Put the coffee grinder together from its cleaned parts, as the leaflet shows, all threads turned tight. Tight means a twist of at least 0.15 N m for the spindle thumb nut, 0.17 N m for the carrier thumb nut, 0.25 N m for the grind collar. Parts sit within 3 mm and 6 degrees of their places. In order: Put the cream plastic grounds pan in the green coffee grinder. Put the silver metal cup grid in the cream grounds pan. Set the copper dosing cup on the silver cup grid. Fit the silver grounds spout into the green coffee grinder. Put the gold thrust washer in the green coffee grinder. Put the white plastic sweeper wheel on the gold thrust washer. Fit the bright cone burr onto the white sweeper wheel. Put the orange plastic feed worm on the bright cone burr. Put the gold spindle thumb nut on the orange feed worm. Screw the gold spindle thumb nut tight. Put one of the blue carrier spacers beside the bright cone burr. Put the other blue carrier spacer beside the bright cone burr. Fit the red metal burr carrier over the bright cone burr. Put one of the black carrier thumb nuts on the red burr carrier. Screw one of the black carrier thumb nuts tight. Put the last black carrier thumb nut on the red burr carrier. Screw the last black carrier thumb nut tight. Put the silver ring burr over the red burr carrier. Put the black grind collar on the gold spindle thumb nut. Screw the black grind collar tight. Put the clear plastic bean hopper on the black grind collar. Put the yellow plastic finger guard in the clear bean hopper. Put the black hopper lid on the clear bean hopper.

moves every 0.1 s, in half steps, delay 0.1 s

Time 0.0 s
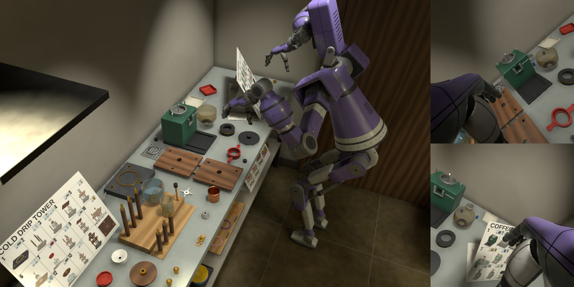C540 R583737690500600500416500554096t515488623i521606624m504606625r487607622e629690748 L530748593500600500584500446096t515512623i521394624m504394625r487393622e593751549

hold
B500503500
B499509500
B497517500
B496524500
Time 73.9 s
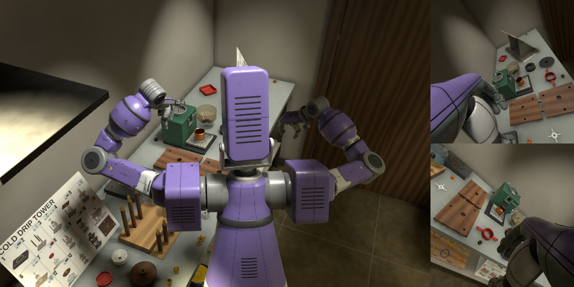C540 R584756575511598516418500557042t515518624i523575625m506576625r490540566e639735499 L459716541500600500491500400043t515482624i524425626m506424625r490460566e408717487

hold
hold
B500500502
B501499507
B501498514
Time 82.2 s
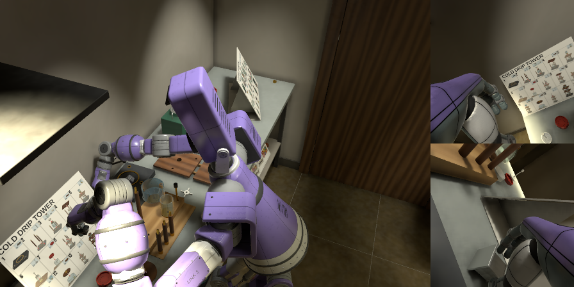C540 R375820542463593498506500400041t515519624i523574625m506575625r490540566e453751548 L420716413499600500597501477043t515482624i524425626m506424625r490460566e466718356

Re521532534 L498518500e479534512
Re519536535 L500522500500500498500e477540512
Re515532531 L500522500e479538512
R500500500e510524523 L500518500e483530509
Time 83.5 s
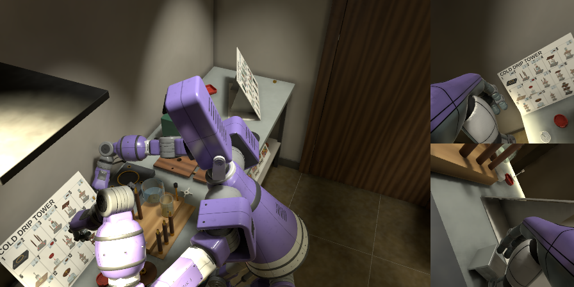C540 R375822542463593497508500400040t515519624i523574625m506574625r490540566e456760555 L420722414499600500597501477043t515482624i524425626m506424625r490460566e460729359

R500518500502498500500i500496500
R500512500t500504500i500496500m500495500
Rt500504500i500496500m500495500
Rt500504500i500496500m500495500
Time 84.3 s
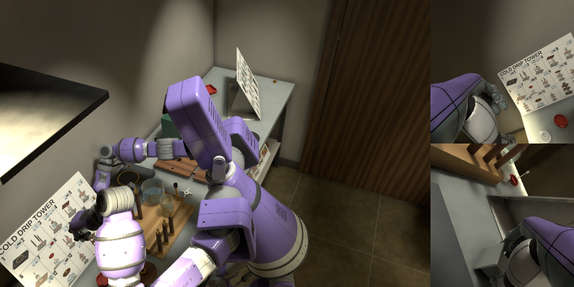C540 R375824542463593497509500400026t515524625i524565626m506566625r490540566e455760553 L420722413499600500597501477043t515482624i524425626m506424625r490460566e460729359

Rt501516497i500497499m500494498r500501498
R500498500t502521494i499495498m500491497r500500497
R500480500i499493498
R500458500i499491497m499490496r500500497
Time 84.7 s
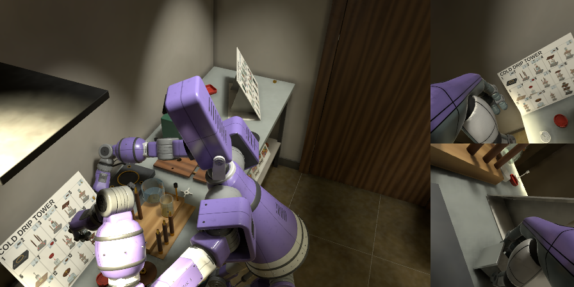C540 R375823542463593497509500400023t515528624i524566626m507566625r490540563e456760554 L420722413499600500597501477043t515482624i524425626m506424625r490460566e460729359

R500432500t501517495i499490497m499489496r500500497
R502412500
R510398503498508498500r500500497
R522402504500516496500e537476557
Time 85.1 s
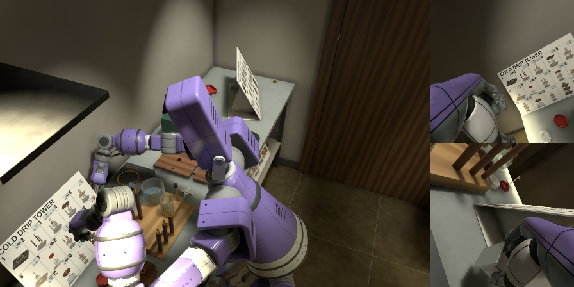C540 R377802542464593499505500400023t515527624i524565625m506565625r490540559e461757563 L420722413500600500597501477043t515482624i524425626m506424625r490460566e460729359

R535412507500526494500
R543428506497532492500r500501498
R547438506497536492500
R547440508497538492500
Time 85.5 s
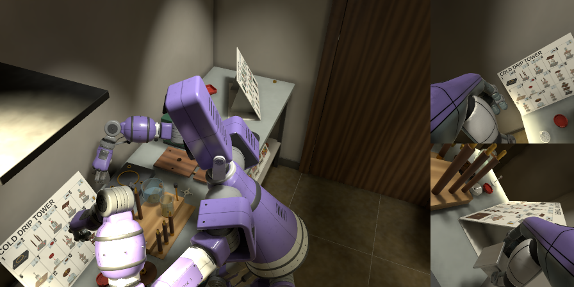C540 R386786544469595507480501402023t515527624i524565625m506565625r490541557e472753576 L420722413500600500597501477043t515482624i524425626m506424625r490460566e460729359

R549442510497536492500r500501499
R547444508495536492500
R547444510495538492500
R549442510495538492500r500501499
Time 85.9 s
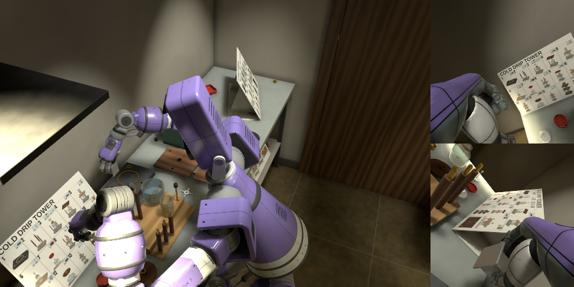C540 R396776546476596512457500410023t515527624i524565625m506565625r490542557e482747584 L420722413500600500597501477043t515482624i524425626m506424625r490460566e460729359

R547444510495536492500
R547442510495536492500
R547444510495536492500
R547444510494536495500
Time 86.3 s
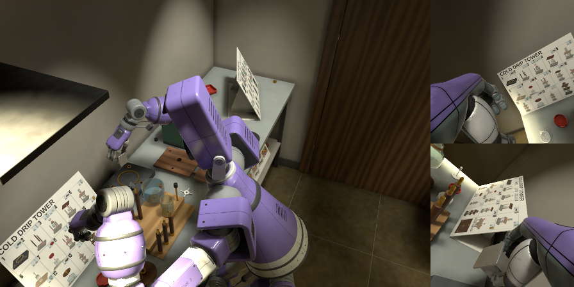C540 R408762549485598514431500427023t515527624i524565625m506565625r490543556e491740590 L420722413500600500597501477043t515482624i524425626m506424625r490460566e460729359

R547442510494538495500
R547442510494536495500
R547444512494536495500
R547444512494538495500
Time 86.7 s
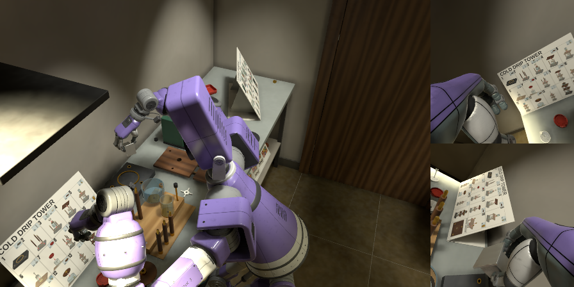C540 R419749551492599513414500450023t515527624i524565625m506565625r490543556e498734593 L420722414500600500597501477043t515482624i524425626m506424625r490460566e460729359

R547442512492538495500
R547444510492536497500
R549444510494536497500
R549442512494536497500
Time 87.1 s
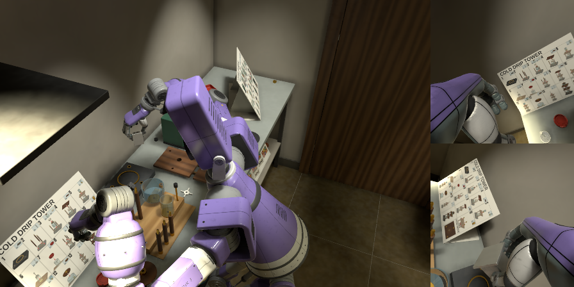C540 R428738553497600509404500472023t515527624i524565625m506565625r490543556e504728594 L420722414499600500597501477043t515482624i524425626m506424625r490460566e460729359

R547442512492536497500
R547442512492538499500
R547444512492538499500e500482502
R547446512494536499500
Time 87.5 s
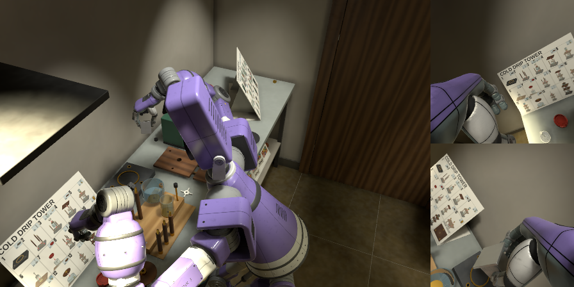C540 R440724556500600503400500504023t515527624i524565625m506565625r490543556e506724595 L420722414499600500597501477043t515482624i524425626m506424625r490460566e460729359

R541454509494528499500
R531462507496522500500
R516480505498512500500
hold
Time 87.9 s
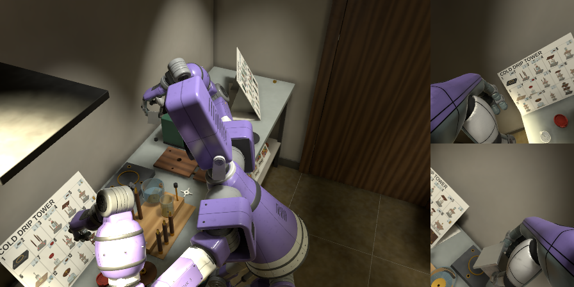C540 R445718557499600500401499517023t515527624i524565625m506565625r490543556e504722594 L420722413499600500597501477043t515482624i524425626m506424625r490460566e460729359

R500500500500500498500
hold
hold
B500500499
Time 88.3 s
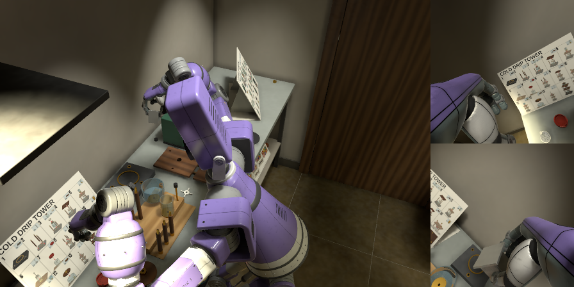C540 R445718557500600500402500517023t515527624i524565625m506565625r490543556e503722594 L420722414499600500597501477043t515482624i524425626m506424625r490460566e460729359

B500500490
B500501474
B500501457
B500501445
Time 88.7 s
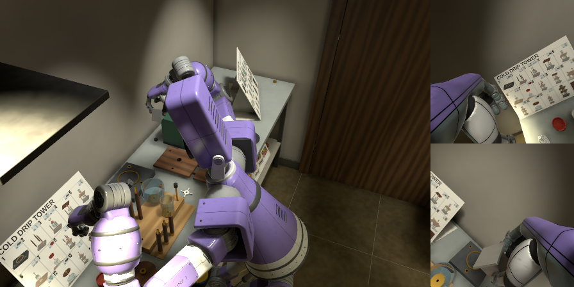C540 R454718564500600500404500526023t515527624i524565625m506565625r490543556e512722595 L415722423500600500595501468043t515482624i524425626m506424625r490460566e453729364

B501501436
B501501436
B500501442
B500501453
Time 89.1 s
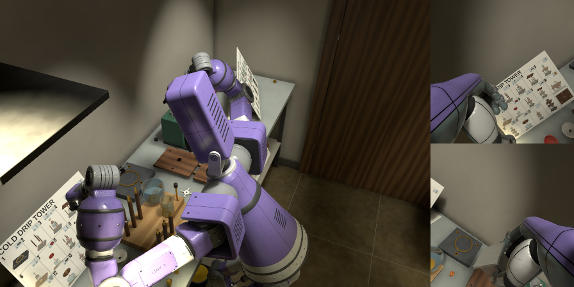C540 R471718575500600500409500542023t515527624i524565625m506565625r490543556e536722596 L409722443500600500588500453043t515482624i524425626m506424625r490460566e434729380

B500501470
B500500488
hold
hold
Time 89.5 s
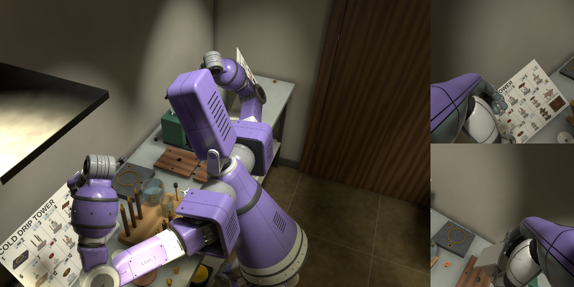C540 R477718578500600500412500547023t515527624i524565625m506565625r490543556e543722595 L408722449500600500586501448043t515482624i524425626m506424625r490460566e430729385

hold
hold
hold
R501514518502510498500
R501528538506522498500
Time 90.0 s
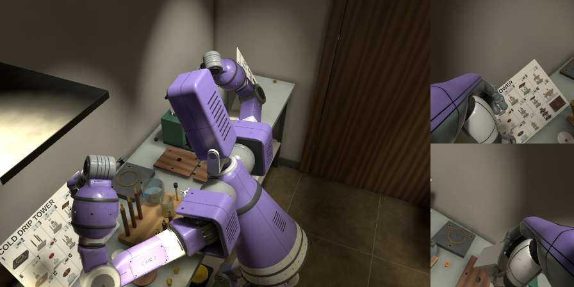C540 R477718578500600500412500547023t515527624i524565625m506565625r490543556e544722595 L408722449500600500586501448043t515482624i524425626m506424625r490460566e430729385

R502538552506530498500
R503544558508532495500
R501546560507534493500
R501546560507534493500
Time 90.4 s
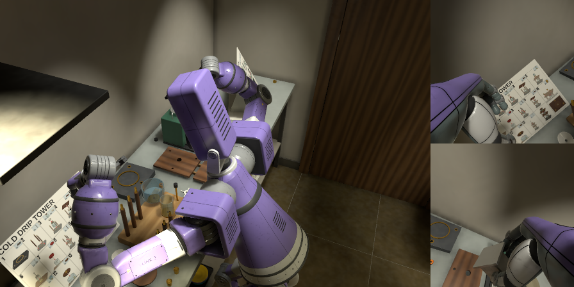C540 R477727590504600504425500566023t515527624i524565625m506565625r490543556e551723594 L408722449500600501586501448043t515482624i524425626m506424625r490460566e430729385

R501546562507534493500
R501546562507536493500
R501546562505536494500
R499546562505534494500
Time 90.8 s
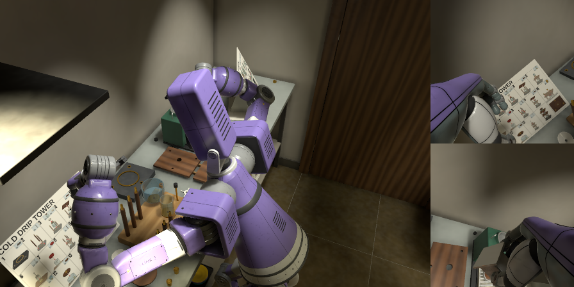C540 R478737603511599507445500583023t515527624i524565625m506565625r490543556e551724594 L408722449500600501586501448043t515482624i524425626m506424625r490460566e430729385

R499546560505534492500
R501546560505534492500
R501546560503534492500
R499546562503534492500
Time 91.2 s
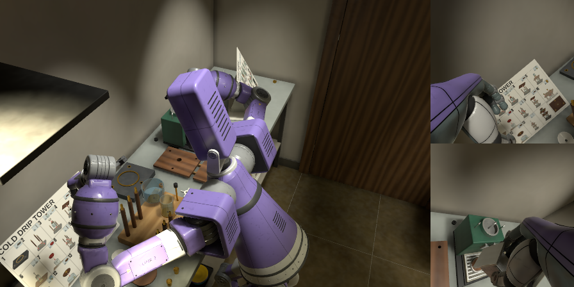C540 R478748618519598505471501596023t515527624i524565625m506565625r490543556e547728595 L408722449500600500586501448043t515482624i524425626m506424625r490460566e430729385

R499548562503534492500
R499546562503534492500
R501546562501536490500
R501546562501534490500
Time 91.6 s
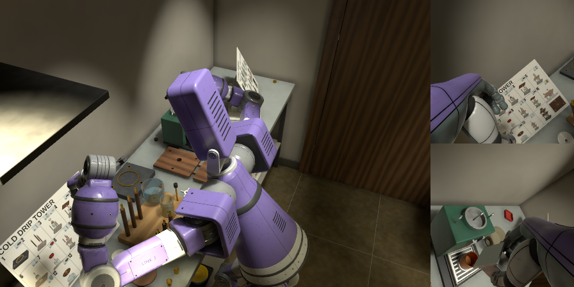C540 R479757630526597501493501600023t515527624i524565625m506565625r490543556e538733596 L408722449500600500586501448043t515482624i524425626m506424625r490460566e430729385

R499546564501534492500e450518500
R499546564501534492500e446514498
R499546564501534492500
R499542558499532492500
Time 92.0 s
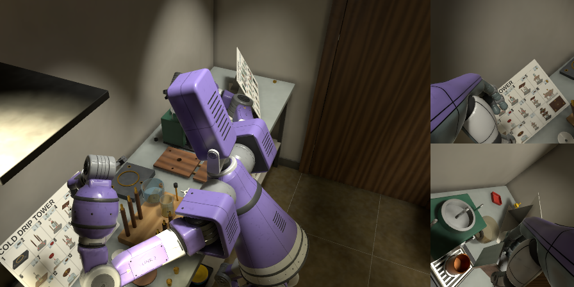C540 R479769646532594492523501597023t515527624i524565625m506565625r490543556e526737595 L408722449499600500586501448043t515482624i524425626m506424625r490460566e430729385

R500536548499526492500
R499526536500520494500
R500512520502510498500
R499504506
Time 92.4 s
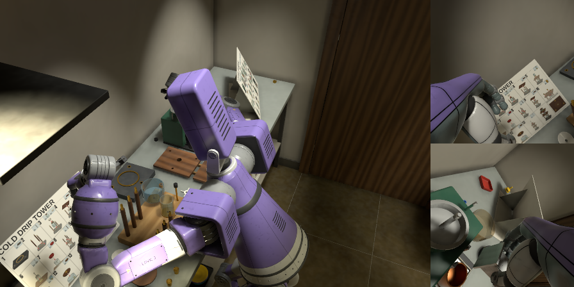C540 R480774653535593485537501593023t515527624i524565625m506565625r490543556e515738593 L408722449500600500586501448043t515482624i524425626m506424625r490460566e430729385

hold
hold
hold
hold
hold
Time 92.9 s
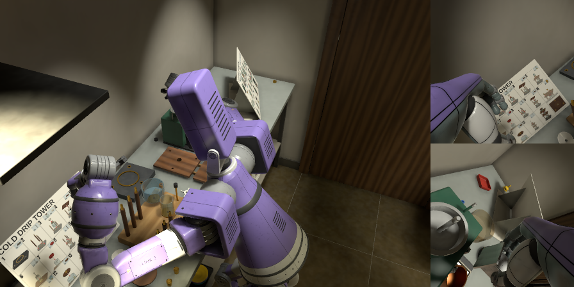C540 R480775654535593486537500593023t515527624i524565625m506565625r490543556e515738593 L408722449500600500586501448043t515482624i524425626m506424625r490460566e430729385

R498500498
hold
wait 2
R494514502500502500500
R486528505500504500500
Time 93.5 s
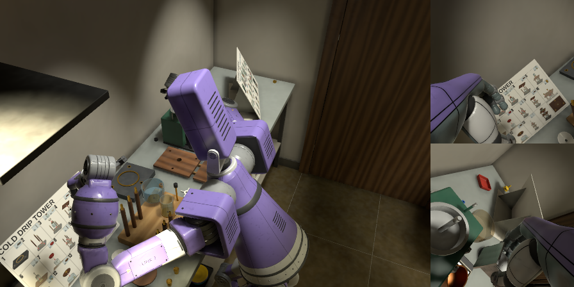C540 R479776654534593486538500593023t515527624i524565625m506565625r490543556e514738593 L408722449500600500586501448043t515482624i524425626m506424625r490460566e430729385

R488536503
R496536500
R500524500
hold
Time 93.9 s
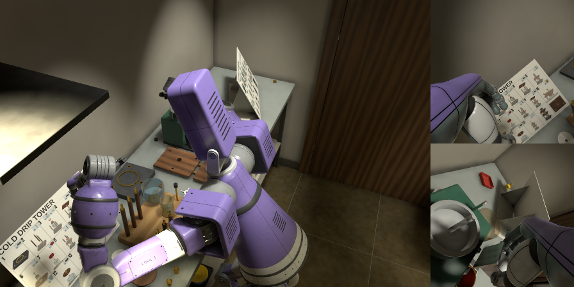C540 R478783654535593486539500592023t515527624i524565625m506565625r490543556e511741592 L408722449500600500586501448043t515482624i524425626m506424625r490460566e430729385

hold
hold
R498502504488498505500
R497504508477498510500
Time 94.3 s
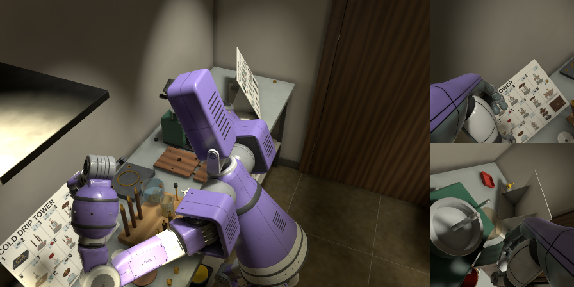C540 R477783654532593480538506592023t515527624i524565625m506565625r490543556e510740592 L408722449500600500586501448043t515482624i524425626m506424625r490460566e430729385

R497508506481498510500
R498510502490500505500
R500508504500500500500
R500504506
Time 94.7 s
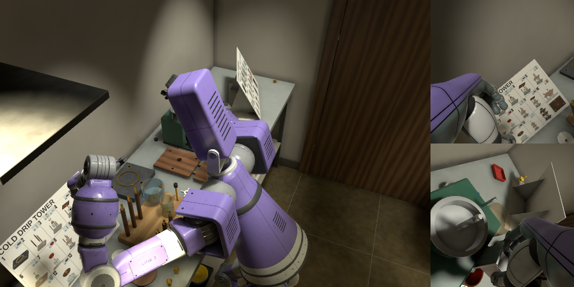C540 R477785655530592474538513592023t515527624i524565625m506565625r490543556e507739591 L408722449500600500586501448043t515482624i524425626m506424625r490460566e430729385

R498502502508500497500
R496500496514500495500
R496500494514500495500
R496502494512500495500
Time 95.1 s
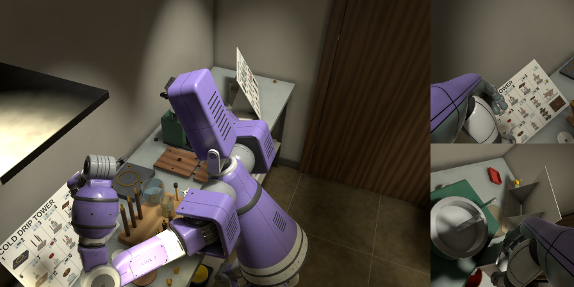C540 R477785655533593481538505592023t515527624i524565625m506565625r490543556e509741591 L408722449500600500586501448043t515482624i524425626m506424625r490460566e430729385

R498508496510500497500t503518495i498490497
R498512496
R498508498502500500500
hold
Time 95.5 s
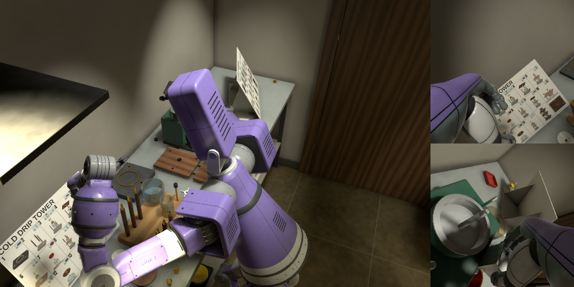C540 R477787654534593486538500592023t515527624i523565625m506565625r490543556e511743591 L408722449500600500586501448043t515482624i524425626m506424625r490460566e430729385

hold
R498514500
R498526500
R496530500
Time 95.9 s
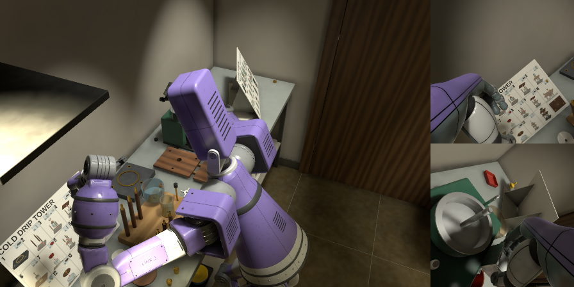C540 R477790654534593486538500592023t515527624i523565625m506565625r490543556e510744591 L408722449500600500586501448043t515482624i524425626m506424625r490460566e430729385

R498528500
R498522500
R498516500t502513497i499493498m500492497
Rt500505499i500498499m500497499
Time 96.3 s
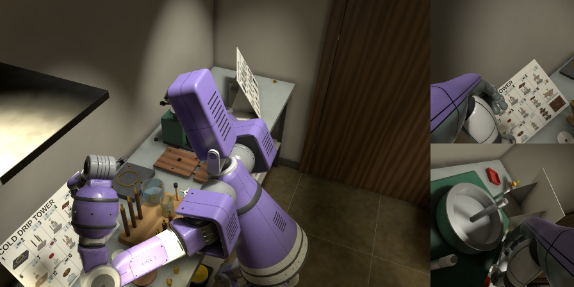C540 R477794655534593486538500592023t515527624i523565625m506565625r490543556e510745590 L408722449500600501586501448043t515482624i524425626m506424625r490460566e430729385

Rt499500500i500501500m500501500
Rt500499500m500502500
Rt500498500i500502500m500502500
Rt500498500i500502500m500502500
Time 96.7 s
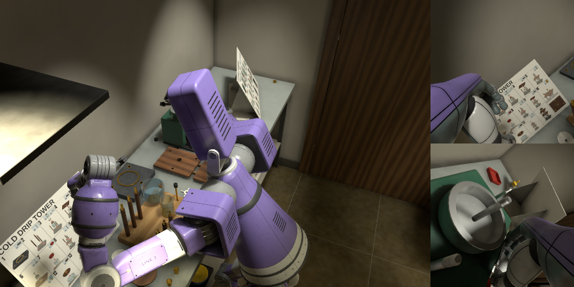C540 R477794655534593486538500592027t515525625i522568625m506567625r490543556e510746590 L408722449500600500586501448043t515482624i524425626m506424625r490460566e430729385

Rt500495500i501505500m500506500r500499502
Rt500496500i501505500m500505500r500499505
Ri502505500r500499505
Ri502504500r500499506
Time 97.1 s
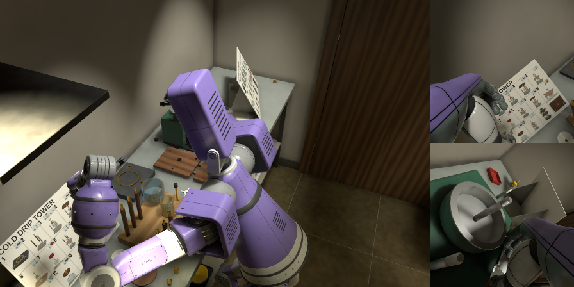C540 R477794654534593486538500592037t515521625i523573625m506573626r490542560e510746590 L408722449500600500586501448043t515482624i524425626m506424625r490460566e430729385

R500498500r500499505
R500482500r500499505
R502464500
R504452500e511476509
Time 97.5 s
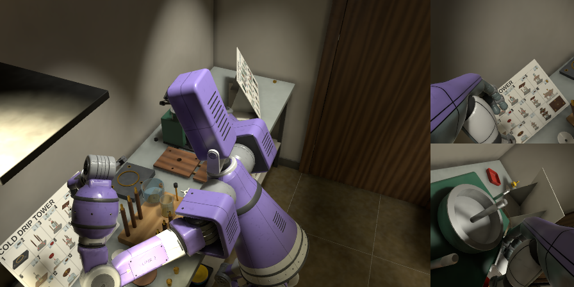C540 R477789654534593486538500592038t515521625i525575625m506573626r490540566e510744591 L408722449500600500586501448043t515482624i524425626m506424625r490460566e430729385

R506446498i499498500
R510442497i499497500
R512446495
R510456495
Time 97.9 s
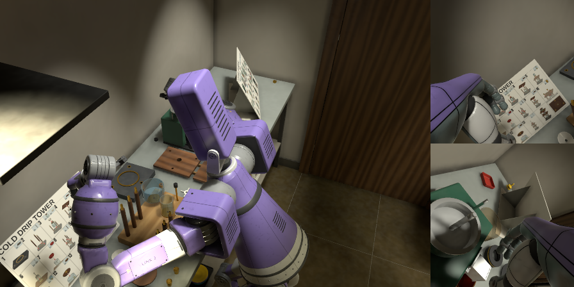C540 R479777653534593486538500592037t515521625i524573625m506573626r490540566e514739593 L408722449500600500586501448043t515482624i524425626m506424625r490460566e430729385

R508466497
R504482498500500498500
hold
hold
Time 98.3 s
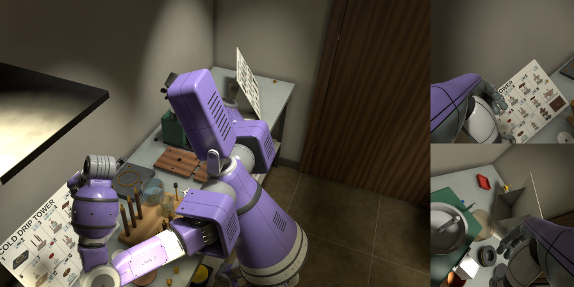C540 R479774653535593486538500592037t515521625i524572625m506573626r490540566e515738593 L408722449500600500586501448043t515482624i524425626m506424625r490460566e430729385

hold
R488504477500492502500
R476508452502482506500
R466512429503476508500
R457512411501470510500
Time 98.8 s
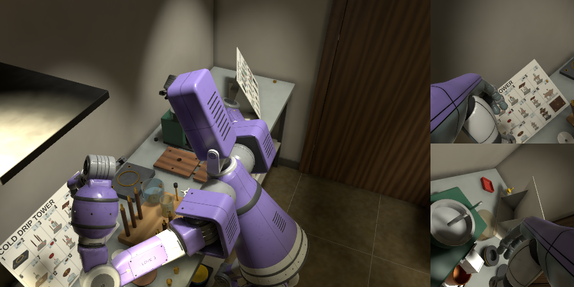C540 R475776644532594492527499596037t515521625i524572625m506573626r490540566e521741594 L408722449500600500586501448043t515482624i524425626m506424625r490460566e430729385

R452514406501468510500e528508502
R452516402499468510500
R454516405499468510500
R450516404499468510500
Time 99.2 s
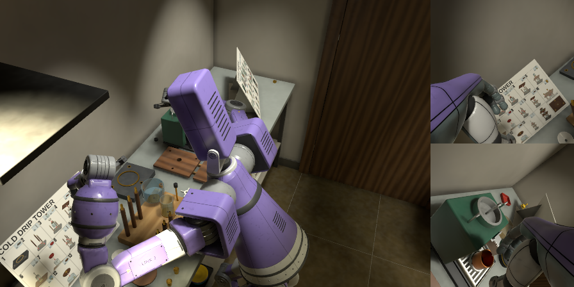C540 R466778626527596499506499600037t515521625i524572625m506573626r490540566e525743594 L408722449500600500586501448043t515482624i524425626m506424625r490460566e430729385

R455514411497470510500
R457514417497472508500
R466510435497478506500
R478508452496484504500
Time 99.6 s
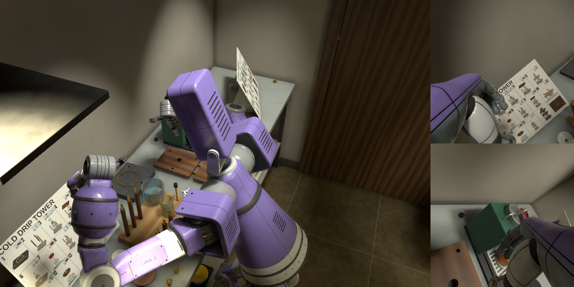C540 R455781606520598504482500598037t515521625i524572625m506573626r490540566e523747593 L408722449500600500586501448043t515482624i524425626m506424625r490460566e430729385

R490504477498492504500
hold
hold
hold
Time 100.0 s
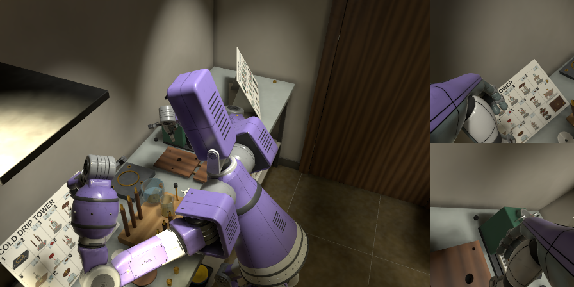C540 R454782604518598504479500598037t515521625i524572625m506573626r490540566e523748593 L408722449500600500586501448043t515482624i524425626m506424625r490460566e430729385

hold
B498500502
B490500506
B480501511
R504496498 B469502517
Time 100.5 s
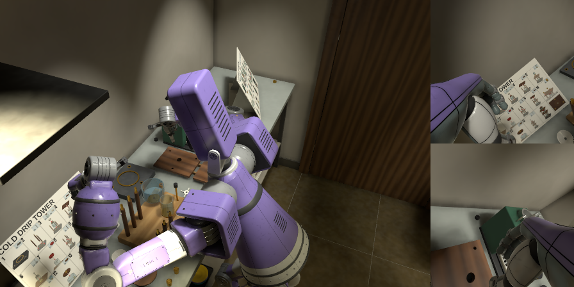C540 R454783601519598504477500597037t515521625i524572625m506573626r490540566e525748591 L411723446500600500587500450043t515482624i524425626m506424625r490460566e435729382

B459502522
B450502526
B444502530
B439502533
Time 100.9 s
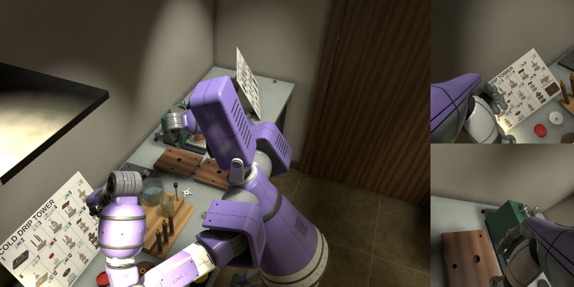C540 R465782584518598506469500595037t515521625i524572625m506573626r490540566e534748582 L437722425500600500591501458043t515482624i524425626m506424625r490460566e461729366

B436502535
B433502537
B434501537
B436501535
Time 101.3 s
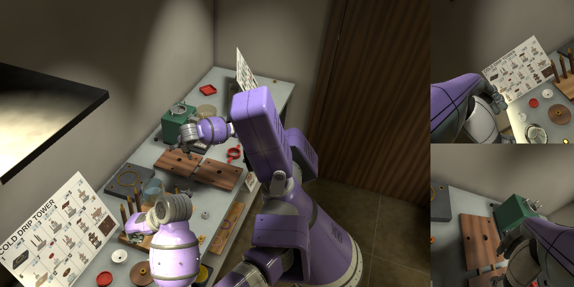C540 R480782564517598508458500591037t515521625i524572625m506573626r490540566e548748570 L469722404499600501595501468043t515482624i524425626m506424625r490460566e499729348

B440502533
B445502530
B452502527
B458501523
